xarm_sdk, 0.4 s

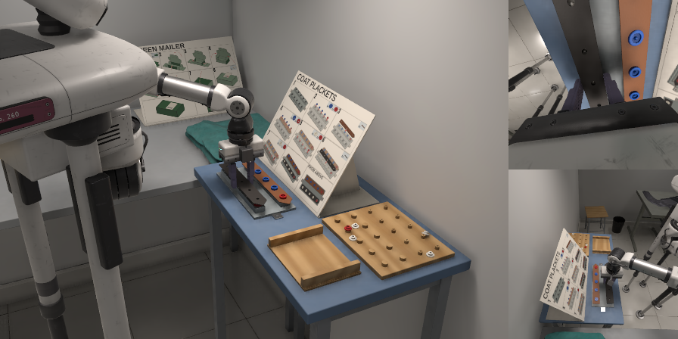R 636 33 40, 0 -1 -100, 93 -36 0, 38. Camera -254 -898 741, 63 63 -46, 70 -71 -1
arm.set_servo_cartesian([636.2, 32.9, 40.1, -180.0, 0.5, 68.7])
arm.set_gripper_position(290)

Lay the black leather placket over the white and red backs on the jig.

arm.set_servo_cartesian([636.4, 32.7, 29.4, -180.0, 0.4, 68.6])
arm.set_gripper_position(261)
